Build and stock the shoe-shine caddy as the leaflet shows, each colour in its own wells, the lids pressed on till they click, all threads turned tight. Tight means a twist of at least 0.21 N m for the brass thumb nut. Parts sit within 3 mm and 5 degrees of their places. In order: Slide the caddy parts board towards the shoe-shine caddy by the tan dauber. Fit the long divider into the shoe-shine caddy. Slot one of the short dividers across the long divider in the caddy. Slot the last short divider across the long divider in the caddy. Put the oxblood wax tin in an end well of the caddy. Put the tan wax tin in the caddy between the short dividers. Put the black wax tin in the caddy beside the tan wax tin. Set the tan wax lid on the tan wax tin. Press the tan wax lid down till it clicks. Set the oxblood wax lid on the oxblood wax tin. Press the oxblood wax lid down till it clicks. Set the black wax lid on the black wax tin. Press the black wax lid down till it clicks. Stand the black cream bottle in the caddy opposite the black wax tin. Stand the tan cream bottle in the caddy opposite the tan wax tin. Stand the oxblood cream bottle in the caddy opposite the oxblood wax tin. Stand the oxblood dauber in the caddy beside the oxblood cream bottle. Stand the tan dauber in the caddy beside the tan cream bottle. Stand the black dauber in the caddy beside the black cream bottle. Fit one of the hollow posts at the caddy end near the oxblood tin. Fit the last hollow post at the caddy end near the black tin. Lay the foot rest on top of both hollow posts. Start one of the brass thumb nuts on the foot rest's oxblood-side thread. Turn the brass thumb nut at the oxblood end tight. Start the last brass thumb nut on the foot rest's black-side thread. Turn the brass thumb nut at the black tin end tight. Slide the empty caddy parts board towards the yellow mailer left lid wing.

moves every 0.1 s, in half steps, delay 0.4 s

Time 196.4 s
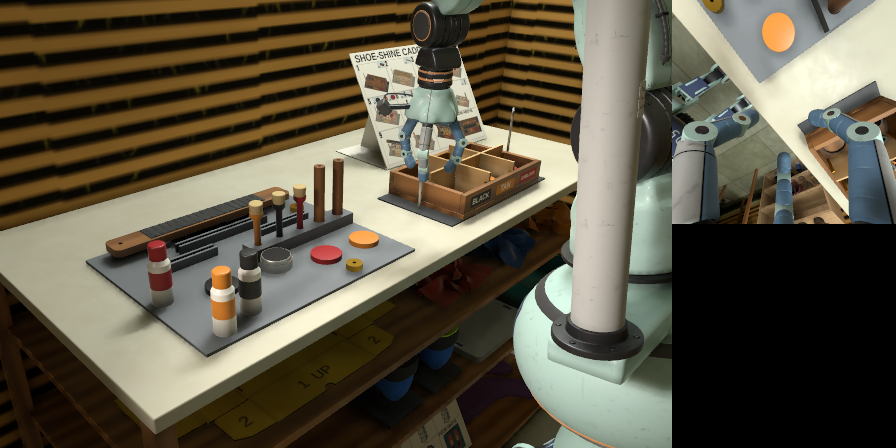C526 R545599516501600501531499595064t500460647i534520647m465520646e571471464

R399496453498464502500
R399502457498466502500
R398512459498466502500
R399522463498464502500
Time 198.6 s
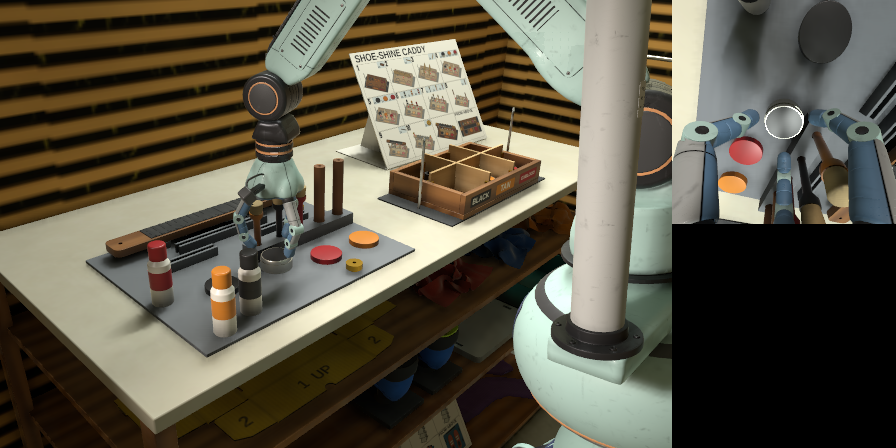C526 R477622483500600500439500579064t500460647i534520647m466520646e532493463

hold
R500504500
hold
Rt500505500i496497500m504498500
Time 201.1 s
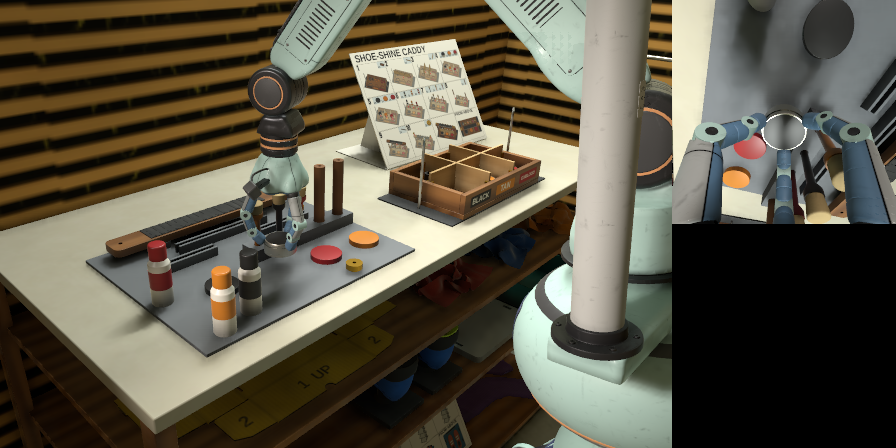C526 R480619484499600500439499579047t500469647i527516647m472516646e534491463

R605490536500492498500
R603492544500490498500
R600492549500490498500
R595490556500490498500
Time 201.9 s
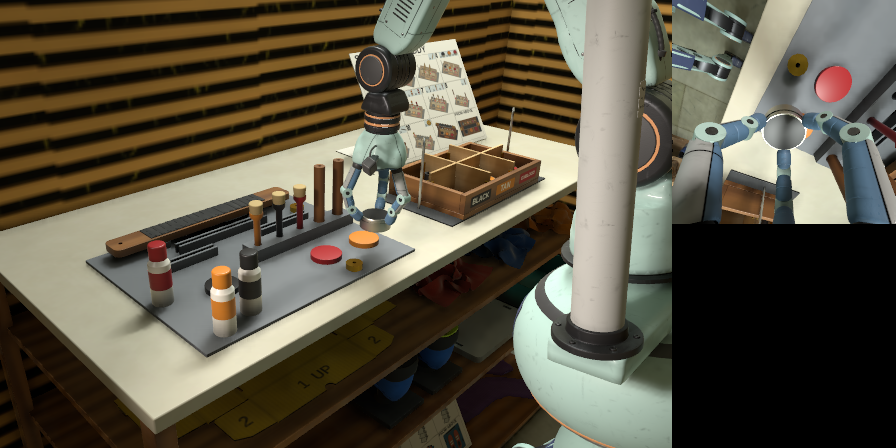C526 R520614497499600500429499570047t500469647i527516647m472516646e558477467

R572490586500490498500
R565490591502490498500
R562490595502490498500
R556492595500492498500
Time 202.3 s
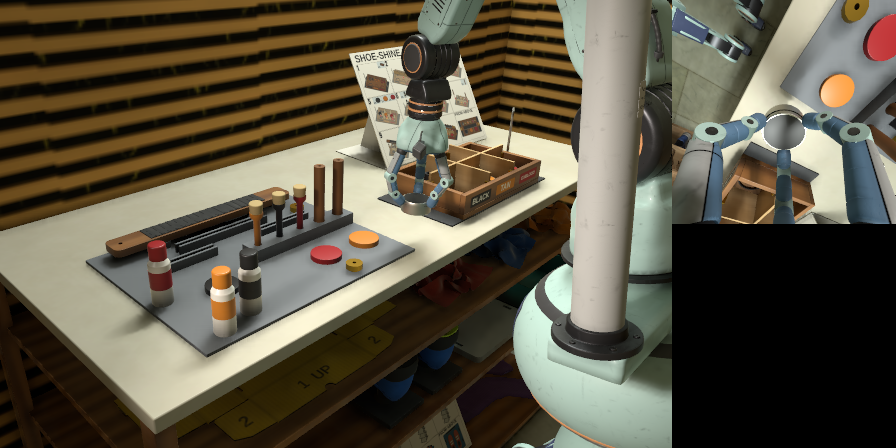C526 R540611511499600500424499565047t500469647i527516647m472516646e566475472

R550494592500492498500
R542502582502492498500
R536510571502492498500
R528522555
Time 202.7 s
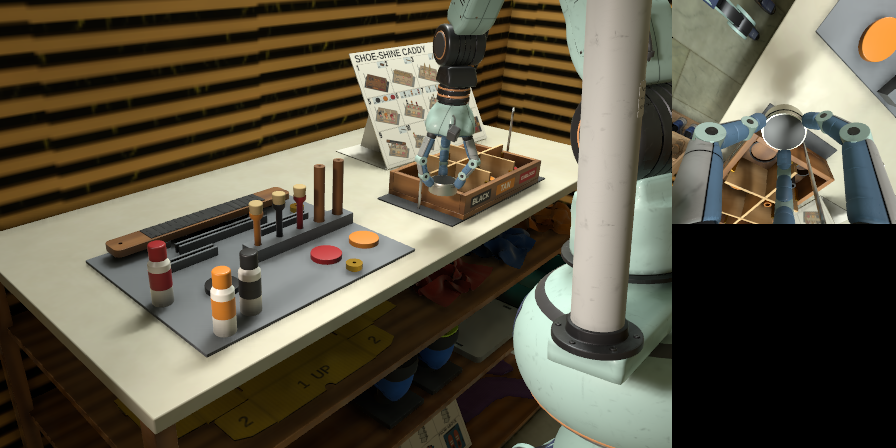C526 R557609532499600500419500558047t500469647i528515647m473516646e572478480

R517532534502496500500
R507530518
R503522507
hold
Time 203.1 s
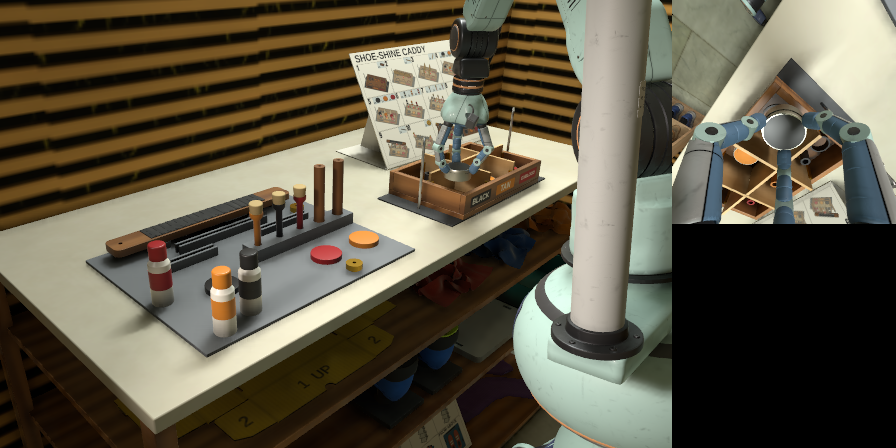C526 R567609550500600499415500553047t500469647i528515647m473516646e576484490

hold
R500500500
hold
hold
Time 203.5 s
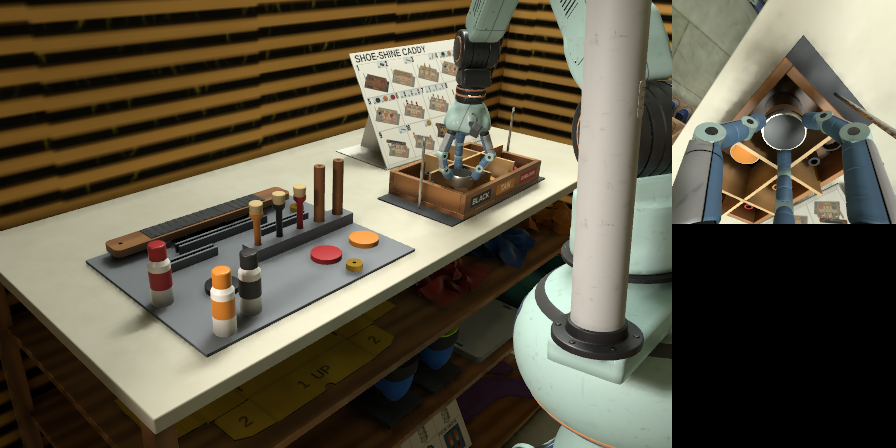C526 R569616555500600500414500552047t500469647i528515647m473516646e576489496

Ri492495497m507495498
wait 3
R500502500
hold
R500502500
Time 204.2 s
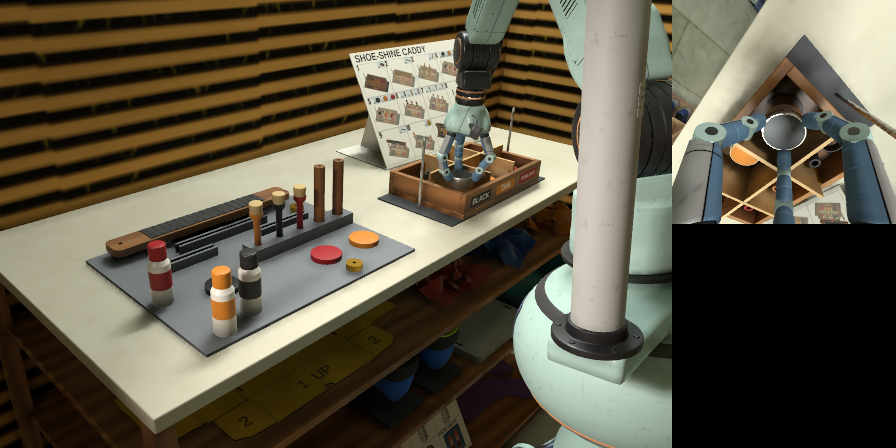C526 R569616555500600500414500552047t500469647i528515646m473516646e576489496

R500504500
R500508500
R500510500
R500510500
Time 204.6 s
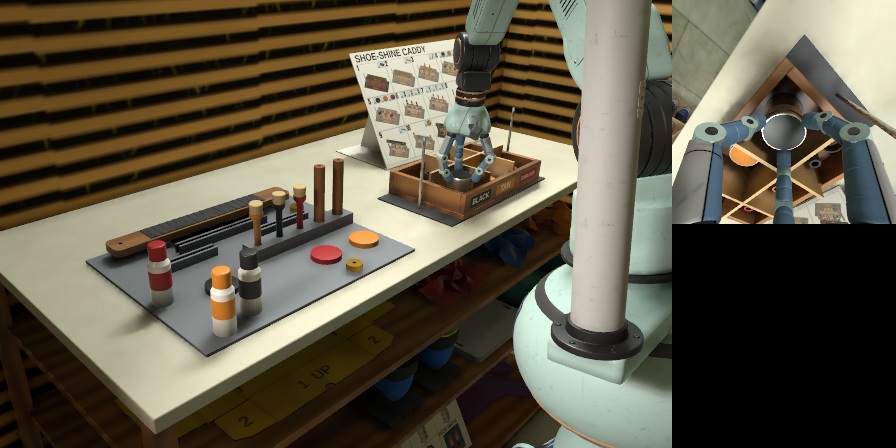C526 R569616555500600500414500552047t500469647i527516646m472516646e576489496

R500510500
R500512500
R500510500
hold
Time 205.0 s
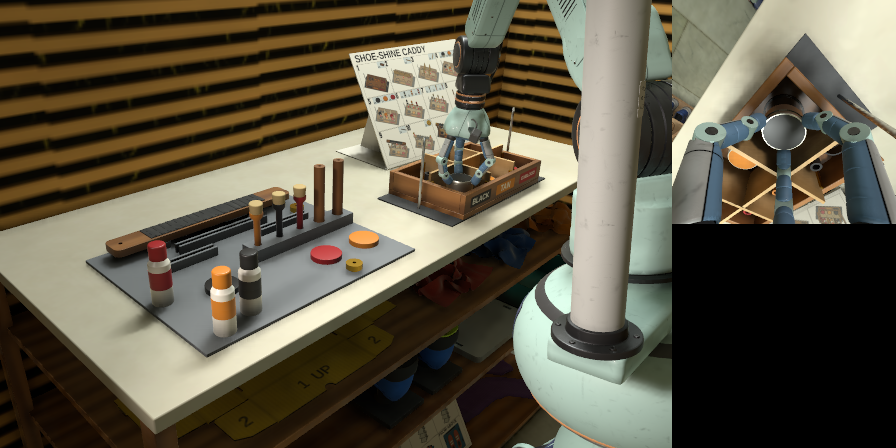C526 R569618555500600500414500552047t500469647i527516646m472516646e576490497

Rt500503499i496498499m504498499
Rt500501500i499500500m501500500
Rt500498500i502501500m498501500
Rt500497500i503501500m497502500
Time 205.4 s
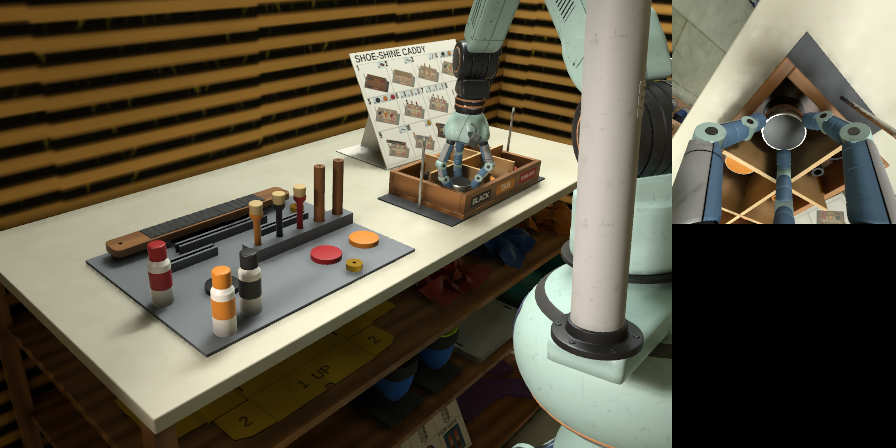C526 R569620555500600500414500552047t500469647i527516646m472516646e576492498

hold
Rt500498500m499500500
Rt500498500
Rt500497500
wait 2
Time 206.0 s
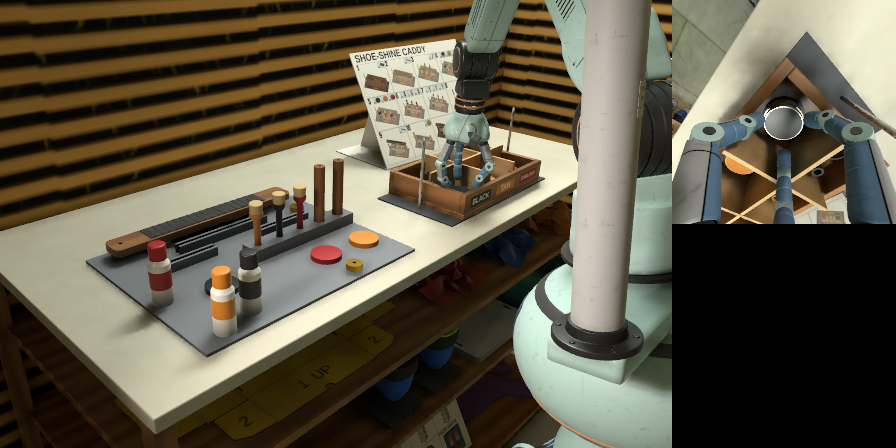C526 R569620555500600500414499552053t500466647i530517647m470517646e576491498

R500484498t500497500
R500464498t500491500i505503500m495503500
R500444498t500491500i506504500m494504500
R498432498500496500500t500495500
R491418494500490500500t500499500
R484406489498488500500i501501500
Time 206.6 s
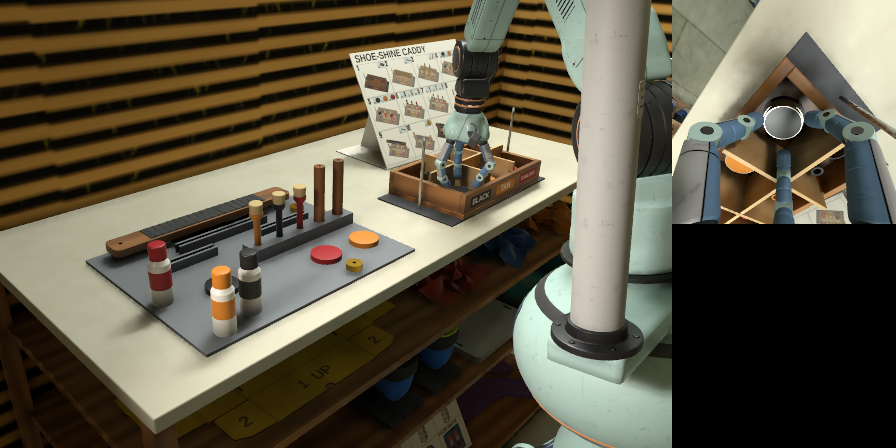C526 R569620555500600500414500552054t500466646i531517647m470517646e576491497

R476412479498488500500
R466424468500486500500
R454446458500486500500
R445468452498488500500
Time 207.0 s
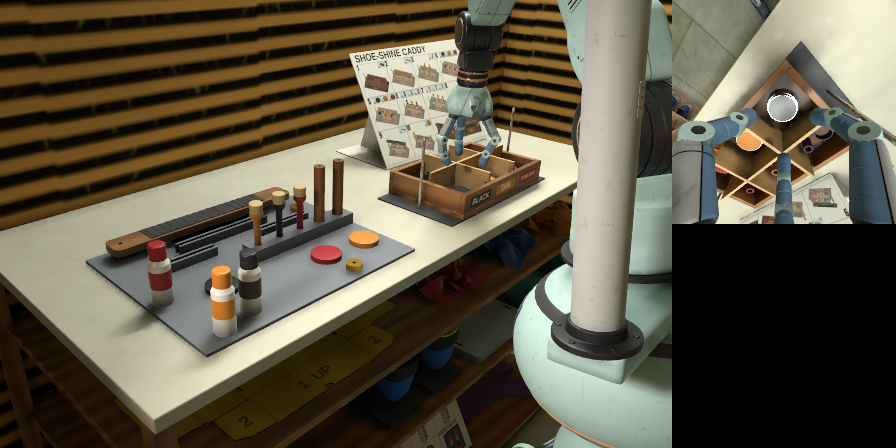C526 R569604555500600501413499549068t500457646i536521647m464521646e577483489

R436490444498488500500
R429512438500486500500
R427530436500486502500
R429540436500486502500
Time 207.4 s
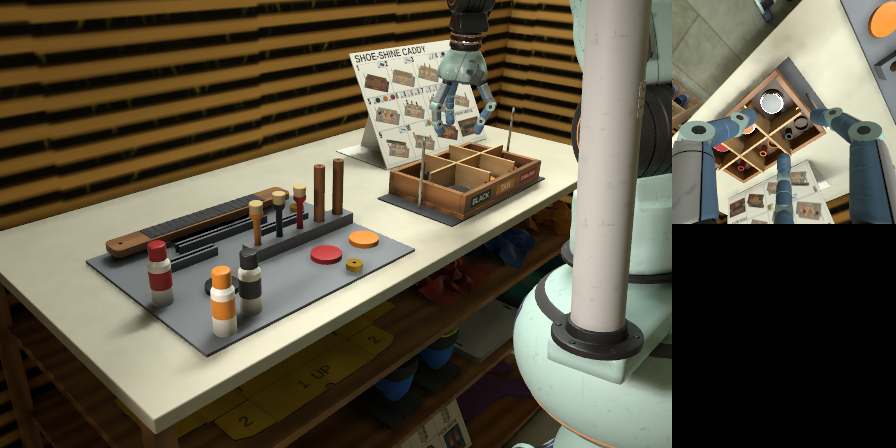C526 R561588548500600501408499540068t500457646i536521647m464521646e576475477

R429546436498486502500
R429550436498484500500
R431552439500484500500
R432556441500486502500
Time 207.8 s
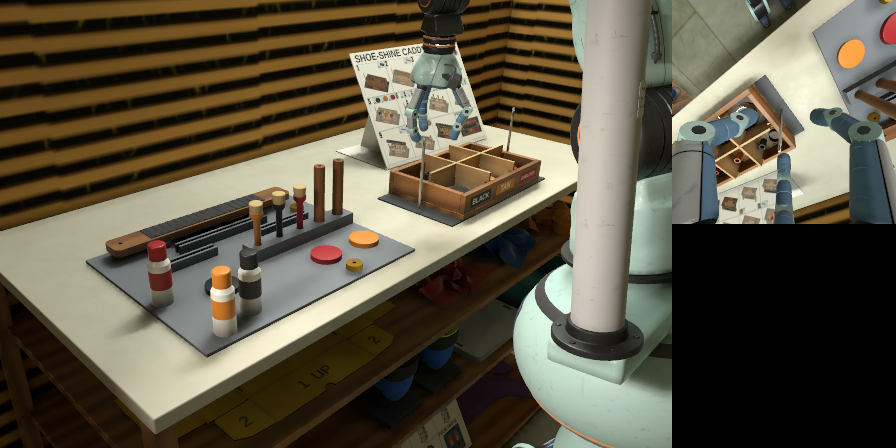C526 R548588537500600501405500531068t500458646i536521647m464521646e573473471

R438560446500486502500
R447564452500486502500
R459564463500488502500
R471560474500490502500
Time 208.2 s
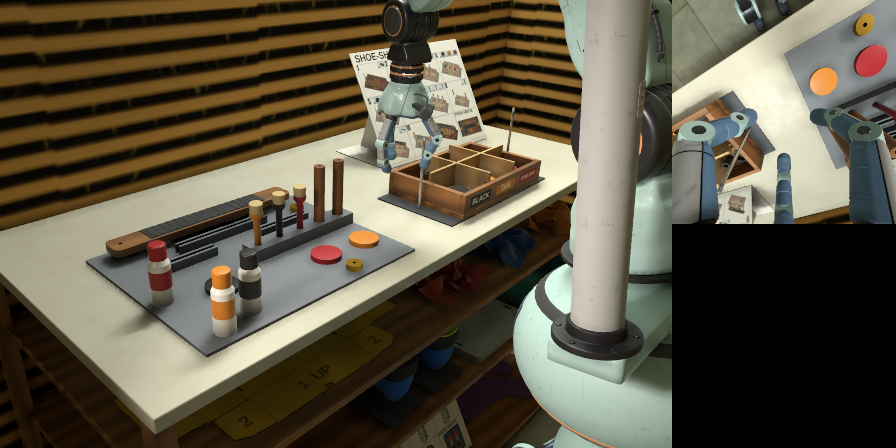C526 R531600521501600500402501519068t500458646i536521647m464521646e565475470

R483552484500492500500
R489544492500494500500
R495534497
R498522500
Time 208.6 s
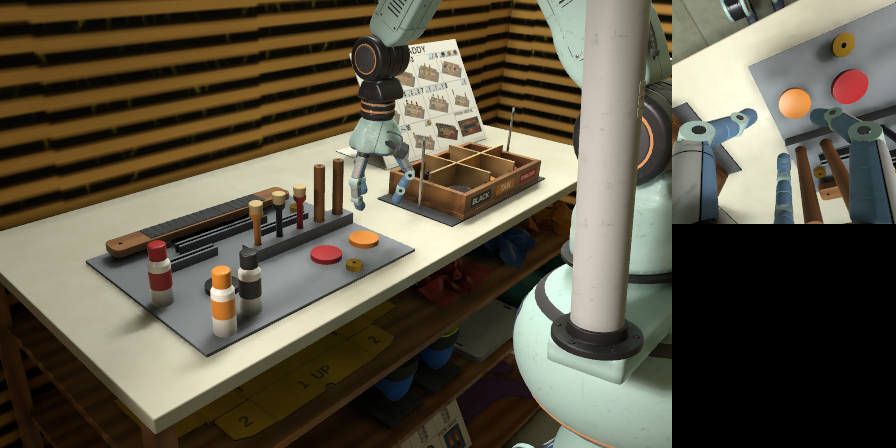C526 R519614511500600500400500509068t500458646i536521647m464521646e555481473

R500512500
hold
hold
hold
